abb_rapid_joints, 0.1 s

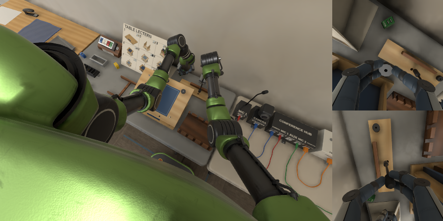R joints -31 38 59 -21 -64 -145, 669 93 920, -2 0 -100, -100 0 2, 6, tips 0 -11 143, 12 11 145, -12 12 146. L joints 7 32 66 38 -85 108, 682 230 899, 0 0 -100, 41 -91 0, 16, tips 0 16 144, 12 -16 146, -12 -18 146. Torso joints 669. Base. Camera 87 31 1652, 35 20 -91, 50 -87 0
T_ROB_R: MoveAbsJ [-31.1,38.4,58.7,-21.3,-64.2,-145.0], vmax, fine, tool0;
T_ROB_R: g_MoveTo 5.9;
T_ROB_R: Set_thumb [0.0,-11.2,143.0];
T_ROB_R: Set_index [11.5,11.2,145.0];
T_ROB_R: Set_middle [-11.5,12.4,145.7];
T_ROB_L: MoveAbsJ [7.2,31.8,66.5,37.8,-85.4,108.4], vmax, fine, tool0;
T_ROB_L: g_MoveTo 15.7;
T_ROB_L: Set_thumb [0.0,15.5,143.8];
T_ROB_L: Set_index [11.5,-16.3,146.0];
T_ROB_L: Set_middle [-11.5,-18.3,146.2];
Set_torso [669.3];
Set_base [0.0,0.0,0.0];

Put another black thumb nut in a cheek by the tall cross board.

T_ROB_R: MoveAbsJ [-30.4,40.5,54.6,-19.0,-64.0,-145.5], vmax, fine, tool0;
T_ROB_R: g_MoveTo 0.0;
T_ROB_R: Set_thumb [0.0,17.1,126.2];
T_ROB_R: Set_index [11.5,-14.5,130.2];
T_ROB_R: Set_middle [-11.5,-19.3,126.8];
T_ROB_L: g_MoveTo 0.7;
T_ROB_L: Set_thumb [0.0,-6.6,133.9];
T_ROB_L: Set_index [11.5,5.3,136.6];
T_ROB_L: Set_middle [-11.5,3.4,137.2];
